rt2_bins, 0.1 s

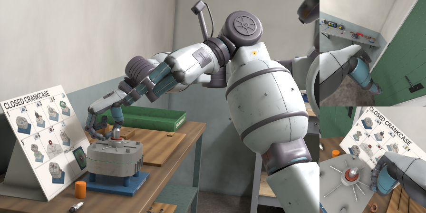R 790 31 981, 0 0 -100, 93 37 0, 0, tips 22 45 133, 27 68 136, 9 56 79. L 532 589 1230, 79 5 -61, 9 -100 4, 68, tips 21 2 153, 21 -118 155, 9 -54 93. Base. Camera 272 1553 1380, 21 -96 -17, -97 -23 7

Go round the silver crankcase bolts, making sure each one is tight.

0 128 128 128 128 128 112 255 128 128 128 128 128 128 128 128 128 128 128 128 128 128 128 110 128 128 128 128 128 128 128 128 128 128 128 128
